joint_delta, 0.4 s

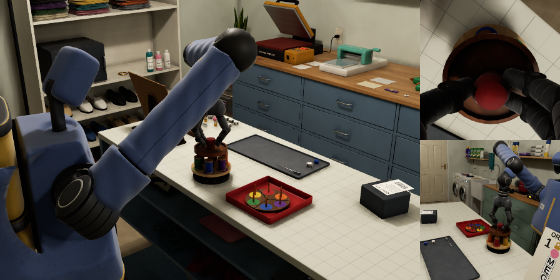R joints 129 -1 -105 97 -69 37 54, 626 231 152, 0 0 -100, -72 70 0, 31, tips 0 -28 176, 15 24 177, -15 27 178. Torso joints 461. Camera -105 -1404 899, 38 84 -38, 91 -41 -2

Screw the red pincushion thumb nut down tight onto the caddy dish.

R462504547488436472943485t500528488i500482493m500475491
